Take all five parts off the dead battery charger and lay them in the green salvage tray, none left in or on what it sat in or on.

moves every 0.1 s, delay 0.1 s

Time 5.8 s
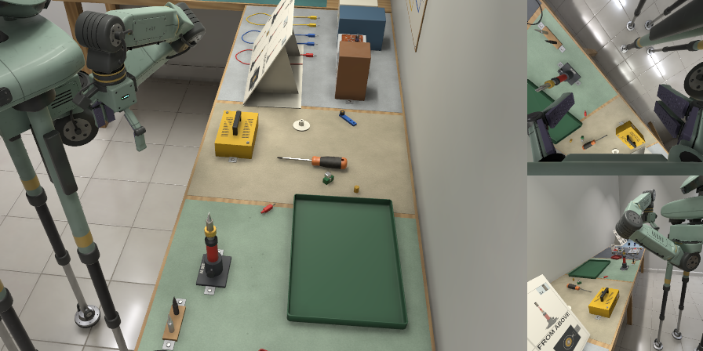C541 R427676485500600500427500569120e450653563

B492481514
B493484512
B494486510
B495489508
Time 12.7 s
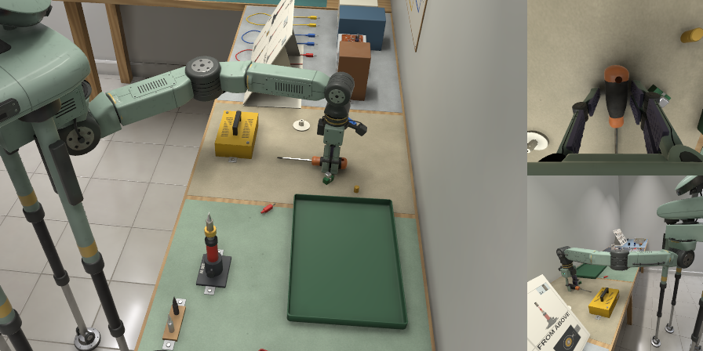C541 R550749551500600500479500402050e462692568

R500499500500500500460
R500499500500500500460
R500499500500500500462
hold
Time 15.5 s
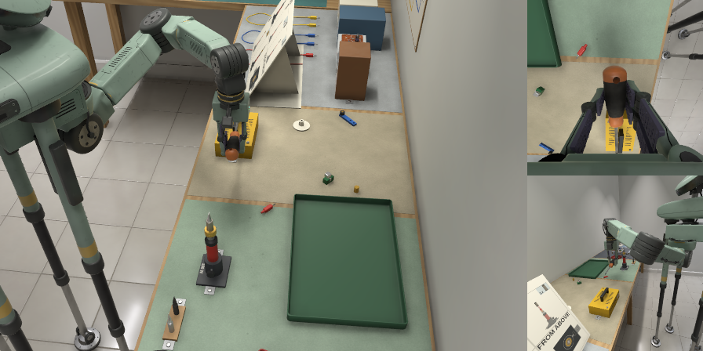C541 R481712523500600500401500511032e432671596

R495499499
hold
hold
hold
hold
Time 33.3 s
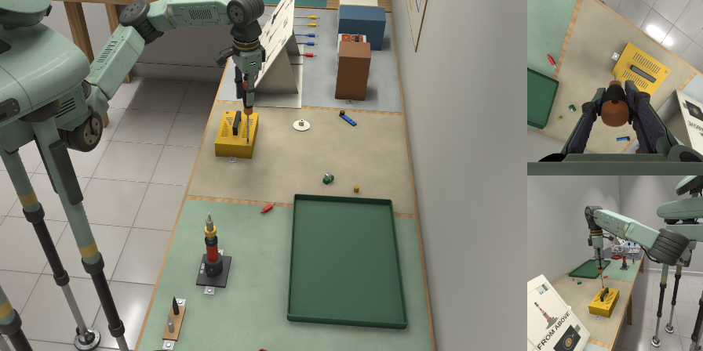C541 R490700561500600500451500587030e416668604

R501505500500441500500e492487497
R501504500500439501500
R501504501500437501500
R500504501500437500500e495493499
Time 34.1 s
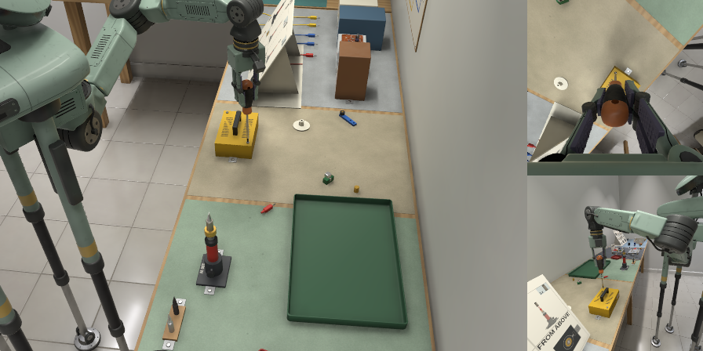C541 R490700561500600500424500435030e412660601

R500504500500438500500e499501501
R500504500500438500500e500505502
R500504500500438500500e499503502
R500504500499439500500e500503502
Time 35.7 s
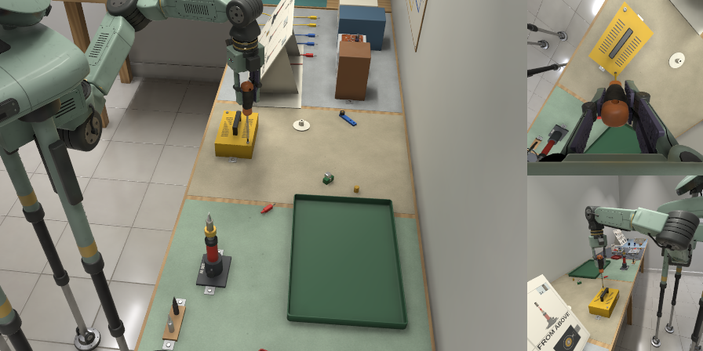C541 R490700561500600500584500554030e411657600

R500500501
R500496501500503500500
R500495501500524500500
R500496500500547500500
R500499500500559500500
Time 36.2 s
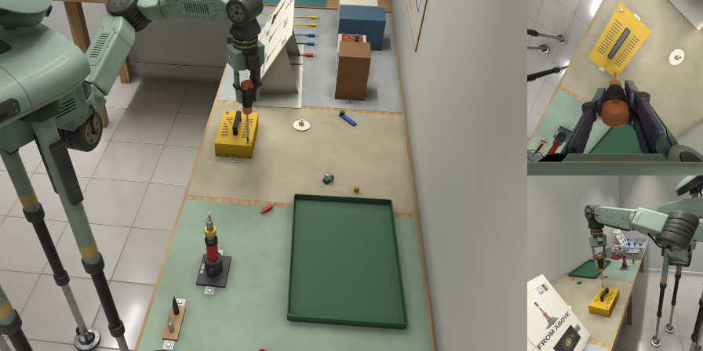C541 R490698561500600500595500533030e412660601

R501500500500561500500e513525507
R500500500500560500500
R500500501500562500500e505509502
R500500501500561500500e500498499
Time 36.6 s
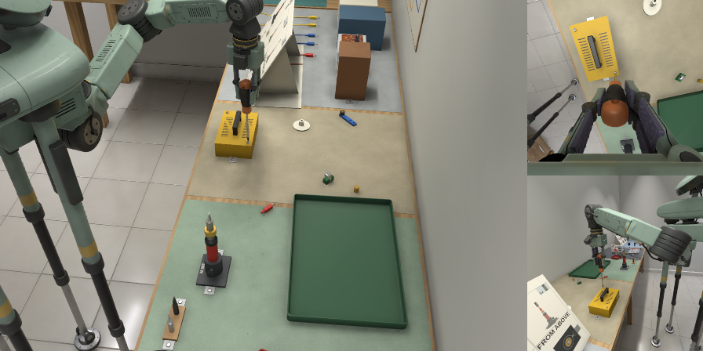C541 R490698561500600500585500448030e416668604

R500500500500562500500e500498499
R501500500500560500500e500498499
R501500500500561500500e501501500
R500500500500561500500e500500500
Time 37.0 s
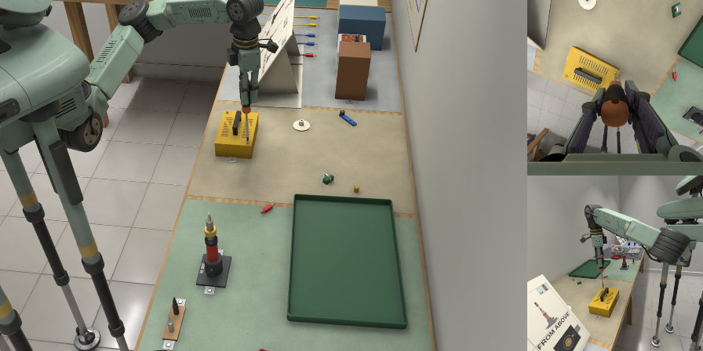C541 R490698561500600500524500403030e416668603

R500500500500561500500e502502500
R501500500500561500500e499499500
R501500499499562500500e502502500
R500500500500561500500e500499500
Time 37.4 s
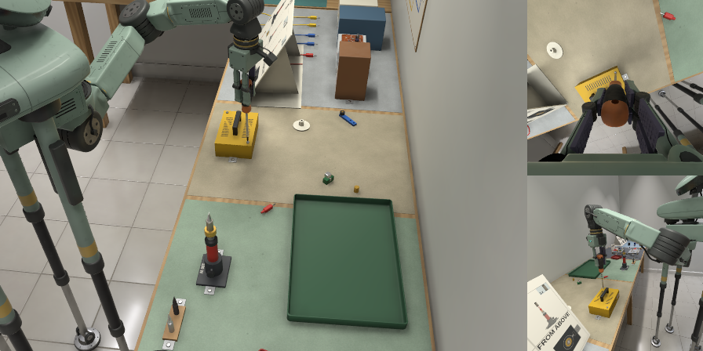C541 R490698561500600500430500428030e417668603

R500500500500560500500e500500500
R500499500500561500500e499498499
R500499499499562500500e499497499
R500500499500561500500e500500500
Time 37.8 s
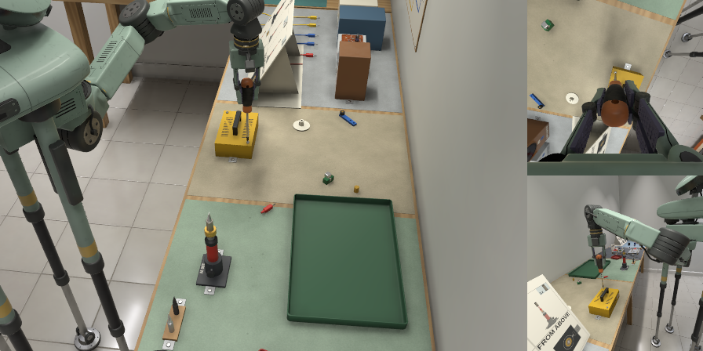C541 R490698561500600500400500509030e417667603

R500500499500561500500e501500500
R500500499500561500500e501502500
R499500500500556500500e498497500
R499504500500537500500e496496500
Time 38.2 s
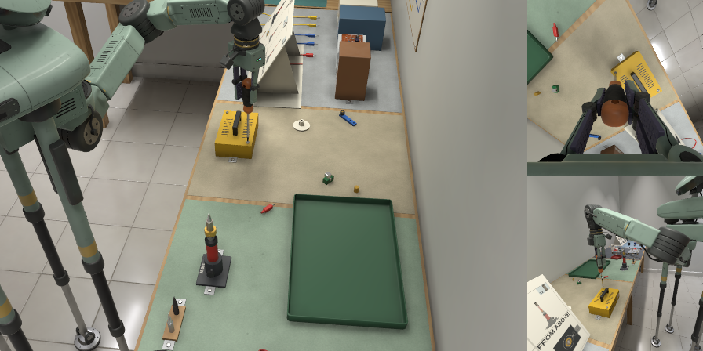C541 R490698561500600500444500583030e417668603

R500506500500510500500e495497501
R501506500500478500500
R501505500500452500500e495493499
R501504500500441500500e493488497
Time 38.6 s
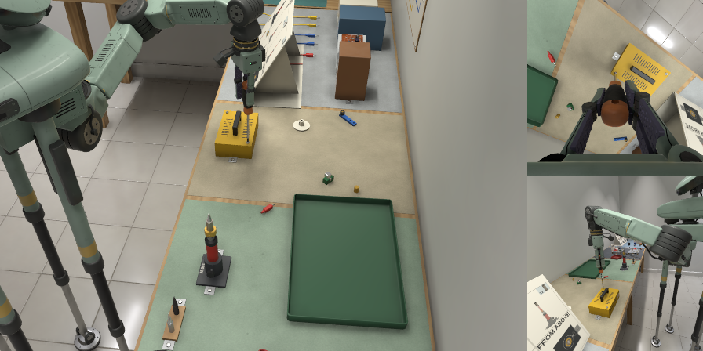C541 R490700561500600500450500587030e415665603

R501504501500438500500e491483495
R500505501500439500500e495493498
R500505501500437500500e497498500
R500505501500438500500e499501501
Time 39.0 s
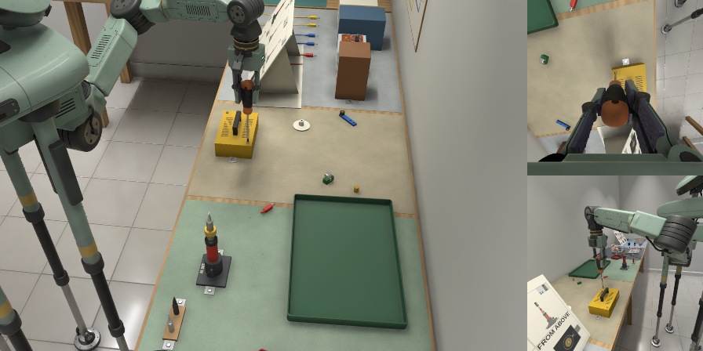C541 R490700561500600500400500507030e412660601

R500504501500439500500e500503502
R500504501500437501500e499500500
R500504501500438501500e500502501
R500504500500437500500e499499500
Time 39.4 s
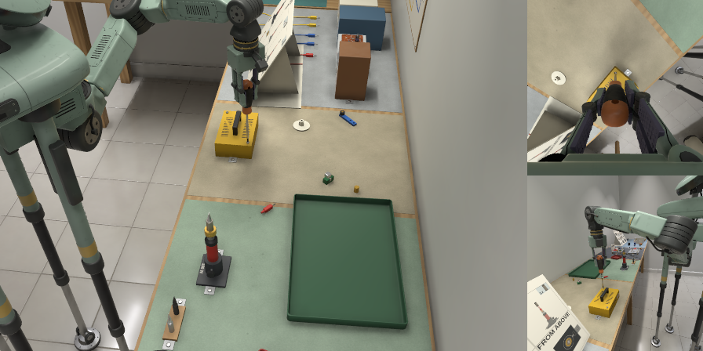C541 R490700561500600500432500427030e412660601

R500505500500438500500e499501501
R500504500500439500500e501505502
R500504500500438500500e500503502
R500504500500439500500e500503502
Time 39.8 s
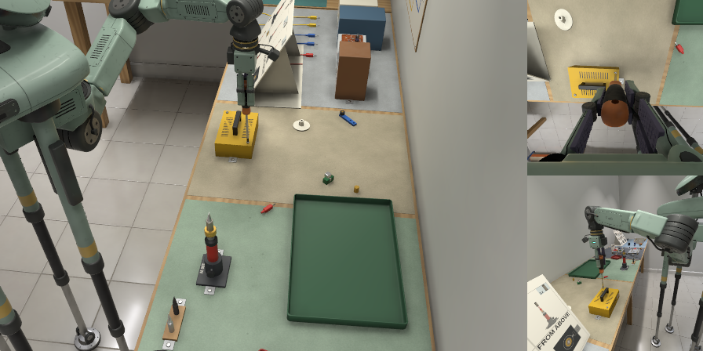C541 R490699561500600500514500401030e412660601

R500504500500438500500e499500501
R500504500500437500500e499501501
R500504500500438500500e499502501
R500504499500438500500e499501501
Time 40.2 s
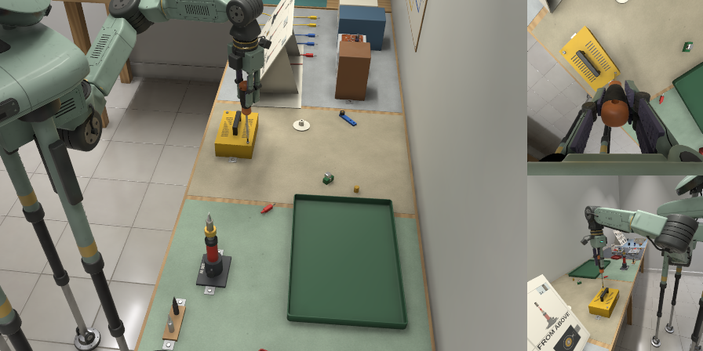C541 R490699561500600500586500449030e412660601

R500504499500439500500e500501501
R500504499500438500500e500502501
R501504500499442500500e497496498
R501504500499462501500e497494498
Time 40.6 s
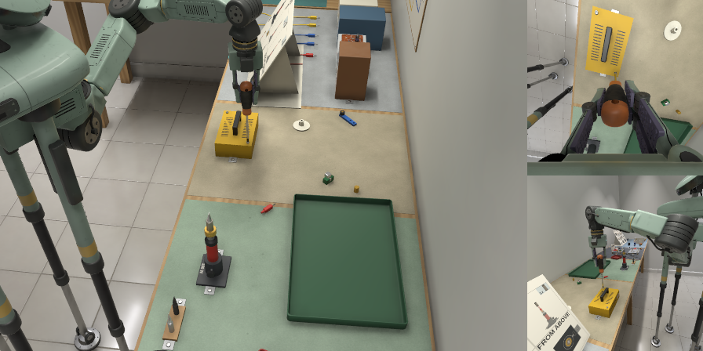C541 R490699561500600500594500534030e411659601

R501505500500485500500
R500505500500496500500
hold
R500504501
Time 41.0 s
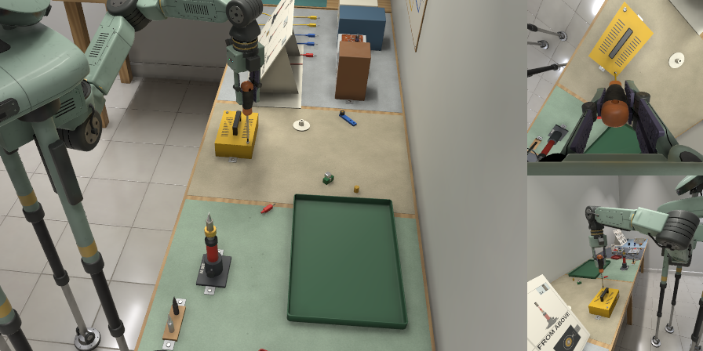C541 R490699561500600500584500554030e411657601

R500500500
R500496500500504500500
R500495500500525500500
R500496500500547500500
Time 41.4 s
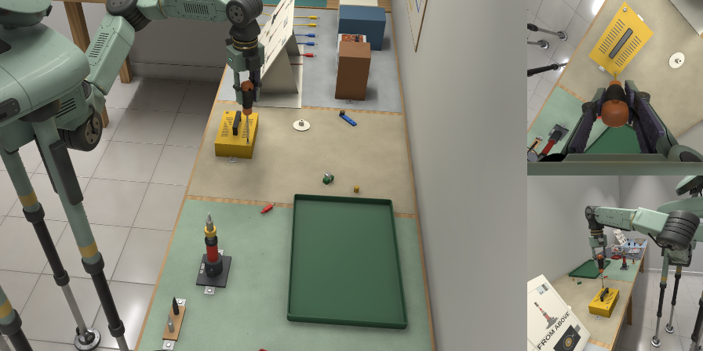C541 R490699561500600500587500549030e411658601

R500499501500558501500
R501500501500560500500e514525506
R501500500500560500500e509518504
R500500500500562500500e504509502
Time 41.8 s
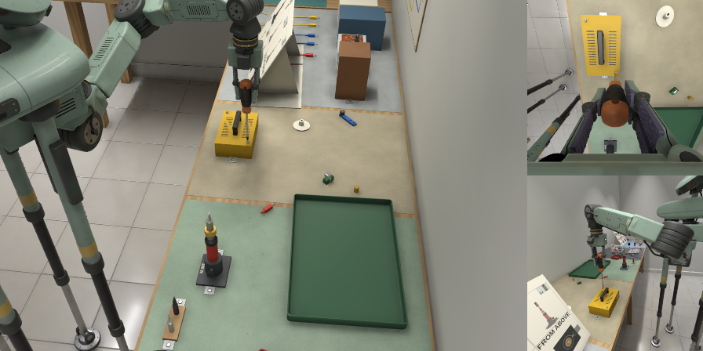C541 R490698561500600500595500468030e416667603

R500500500500561500500e501502501
R500500501500561500500e501502501
R501500501500562500500e498498500
R501500500500560500500e500500500
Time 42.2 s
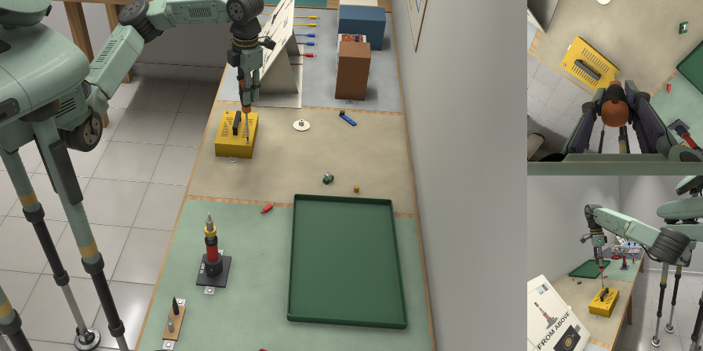C541 R490698561500600500534500406030e416668603

R500500500500561500500e499498499
R500500499499561500500e501504501
R501500500499561500500e500500500
R501500500500560500500e500499500
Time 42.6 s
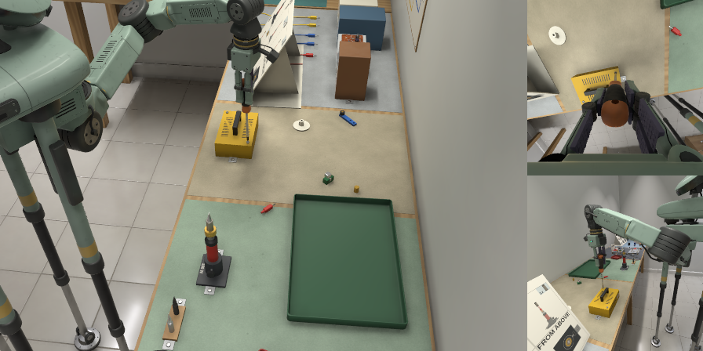C541 R490698561500600499449499414030e417668603

R500500500500562500500e499497499
R500499499500561500500e501502500
R500499499500561500500e501501500
R500500499500562500500e499499500
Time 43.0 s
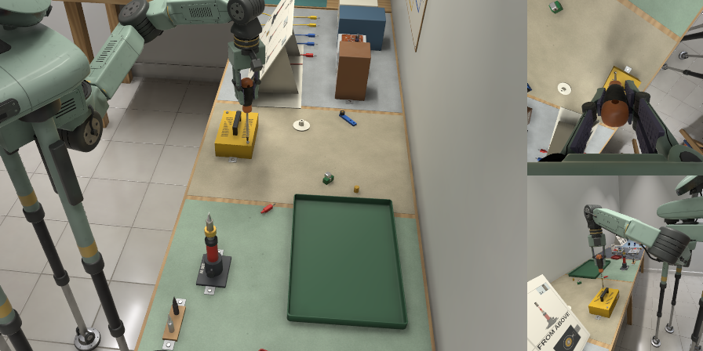C541 R490698561500600500401500486030e417668603

R500500499500561500500e500500500
R500500500499561500500e498498500
R500500500499562500500e500502501
R499500500500557500500e499499500
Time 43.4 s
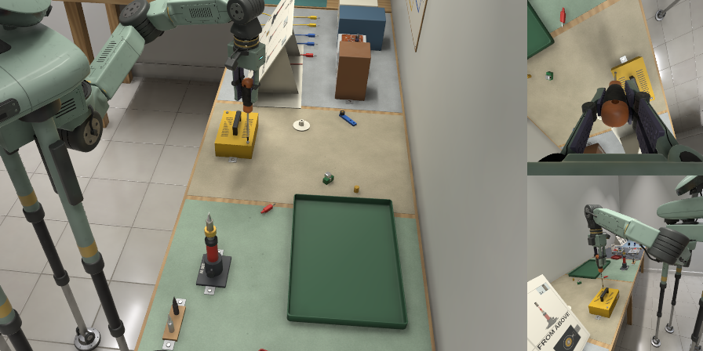C541 R490698561500600500427500568030e417668603

R499503499500536500500e497497500
R500506500500509500500
R501506500500478500500
R500505500500453500500e494490498
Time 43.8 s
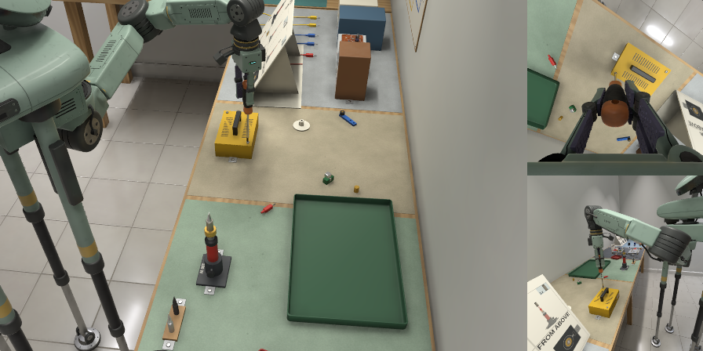C541 R490699561500600500458500591030e416666603

R500504500500440500500e492487497
R501504500500438500500e491483495
R501504501500439501500e495491497
R500504501500438501500e497495499
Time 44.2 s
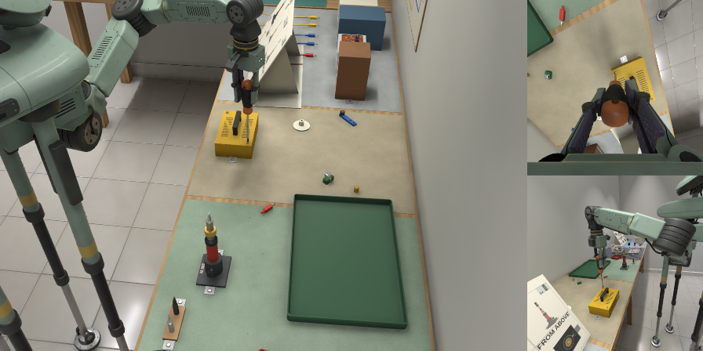C541 R490699561500600500408500540030e413661602

R500504501500439500500e499501501
R500504500500438500500e501505502
R500504500500437500500e500502501
R500504501500438500500e500503502
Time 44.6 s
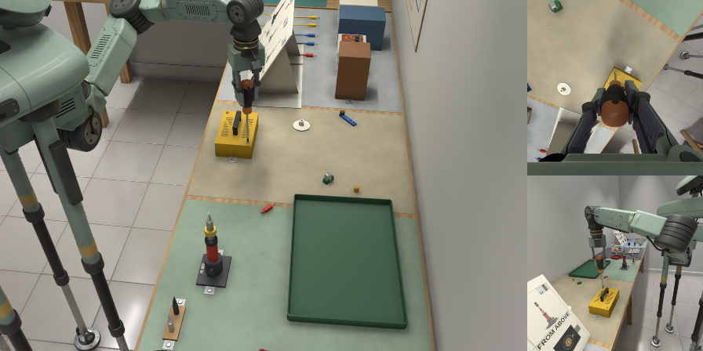C541 R490699561500600500417500444030e412660601

R500504501499438500500e498500501
R500505501499438500500e499502501
R500504500500439500500e500502501
R500504499500438500500e500501501
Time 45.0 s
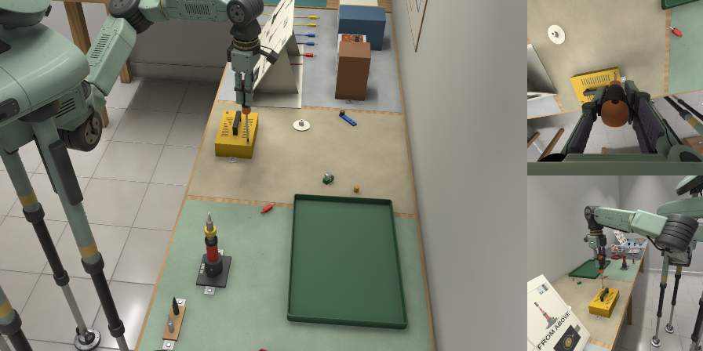C541 R490699561500600500491500400030e412660601

R500504500500438500500e501504502
R500505500500438500500e500502501
R500504500500438500500e499502501
R500504499500437500500e500502501
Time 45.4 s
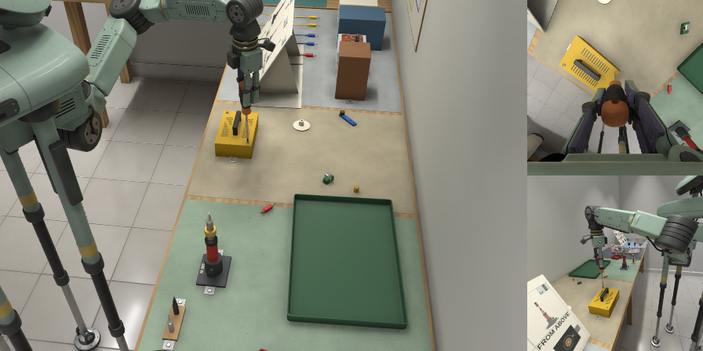C541 R490699561500600500564500423030e412660601

R500504499500437500500e499499500
R500504500500437500500e498497499
R501504500500438500500e500502501
R501504500500442500500e499499500
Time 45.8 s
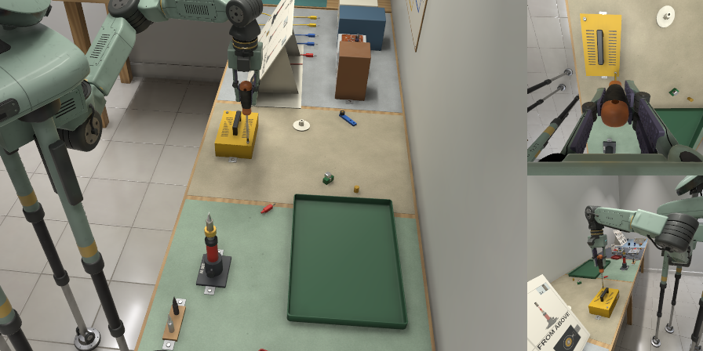C541 R490699561500600500599500513030e412659601

R501505500500464500500
R500505500500486500500
hold
hold
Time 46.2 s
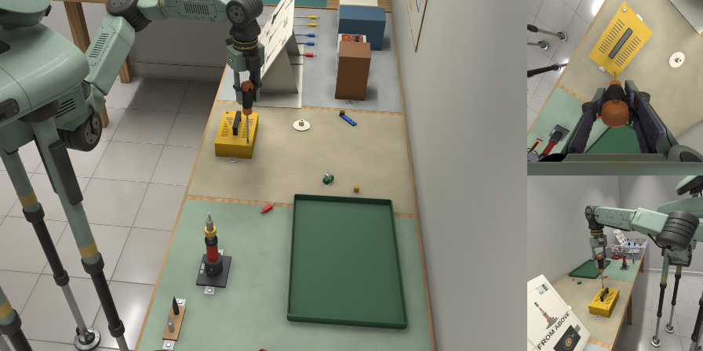C541 R490699561500600500584500554030e411658600

R500500500
R500495500500504500500
R500495501500524500500
R500496500500547500500
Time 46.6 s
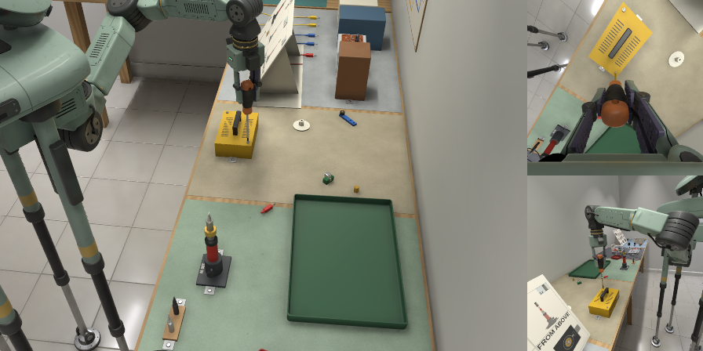C541 R490698561500600500591500541030e412659601

R500500500500558500500
R501500501500560500500e514524506
R500500501500562500500e510518504
R500500501500561500500e505508501
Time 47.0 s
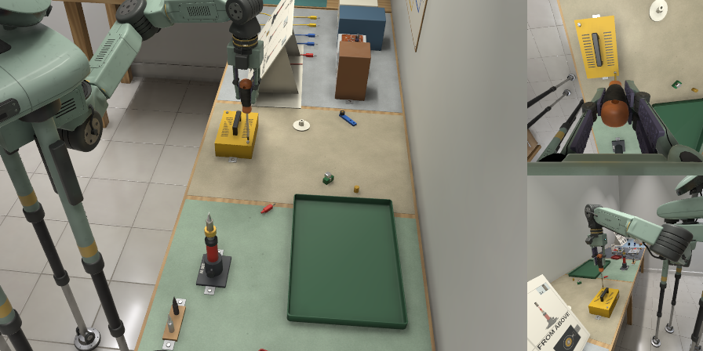C541 R490698561500600500591500458030e416667603

R500500500500562500500e499499500
R501500500500561500500e502501500
R501500500500560500500e501500500
R501500500500561500500e502502500
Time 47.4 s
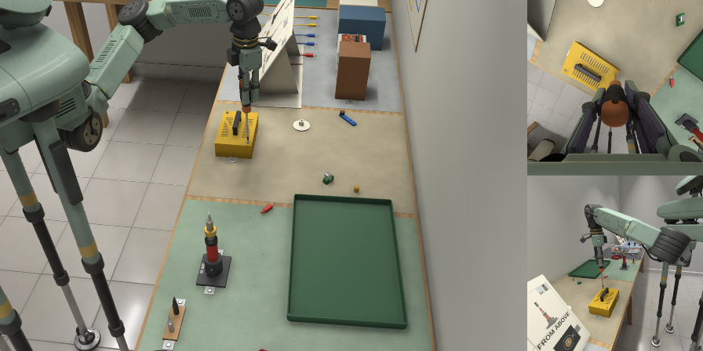C541 R490698561500600500524500403030e417668603

R500500500500561500500e499498499
R500500500500561500500e501504501
R500500500500560500500e500500500
R501500500500562500500e500499500
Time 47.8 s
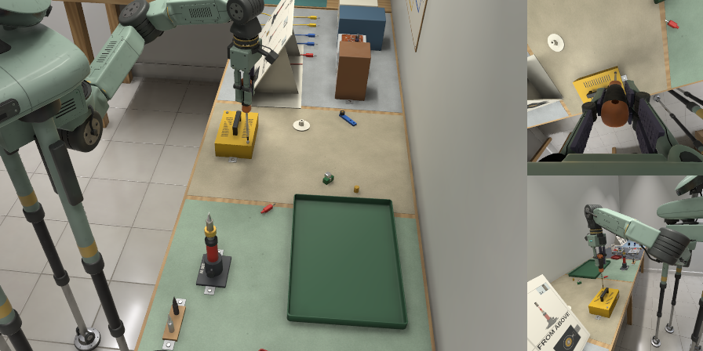C541 R490698561500600500439500421030e417668603

R501499500500561500500e499499500
R500499499499561500500e500498499
R500500499500561500500e500500500
R500500499500562500500e500500500
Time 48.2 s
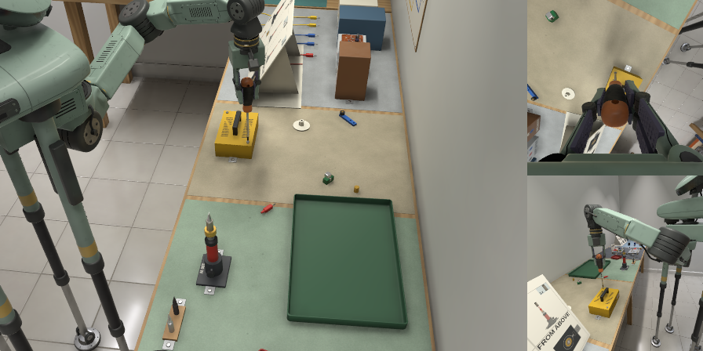C541 R490698561500600500400500498030e417668603

R500500499500561500500e501502500
R500500500500560500500e500498499
R499500500500561500500e501502501
R499500500500558500500e498498500
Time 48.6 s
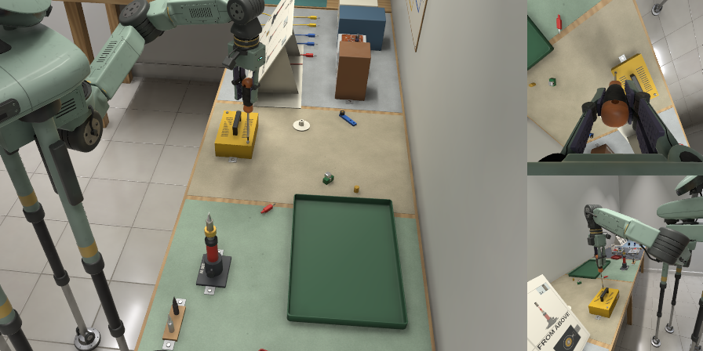C541 R490698561500600500434500576030e417668603

R500504499500537500500e497497500
R500506500500510500500e497497500
R500505500500479500500e495493499
R500505500500455500500e494492499
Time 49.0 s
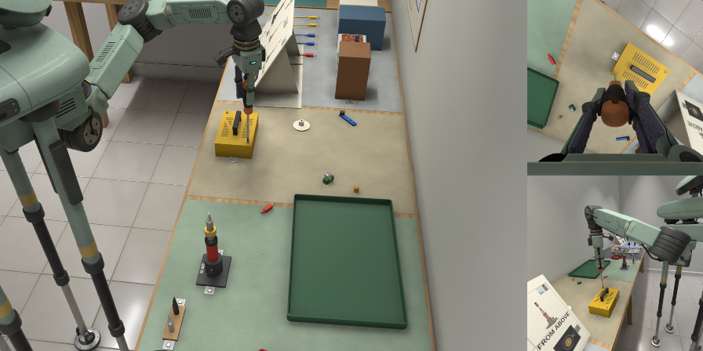C541 R490699561500600500450500587030e415666603

R501504500500444500500e494490498
R501504501500441501500e492485496
R501504501500441500500e493487496
R500504501500440500500e495494499
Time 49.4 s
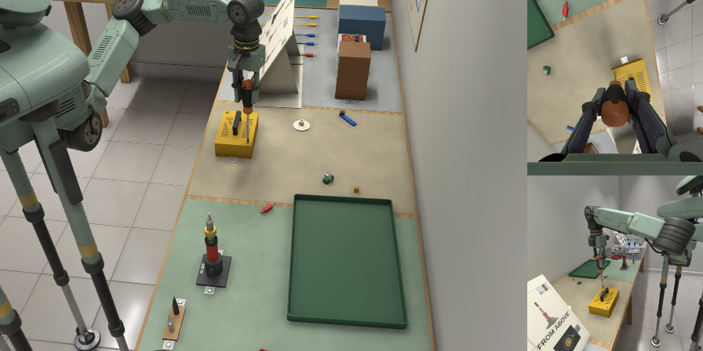C541 R490699561500600500403500523030e413660601

R500504501500441500500e499502501
R500504501500441500500e499500500
R500504500500441500500e500502501
R500504500500441501500e500501501
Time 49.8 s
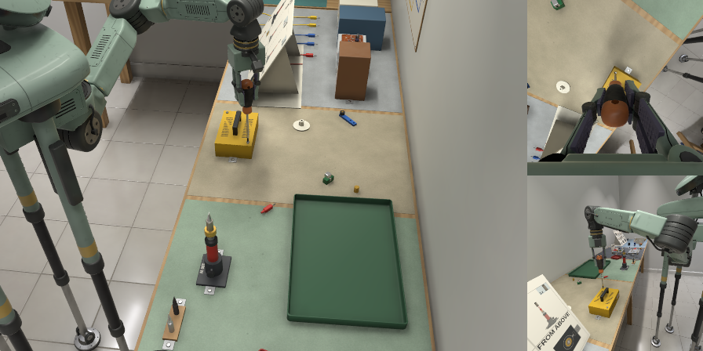C541 R490699561500600500418500442030e412660601

R500504501500440501500e500502501
R500504501500440500500e500504502
R499504500500441500500e499501501
R500504500500441500500e500503502
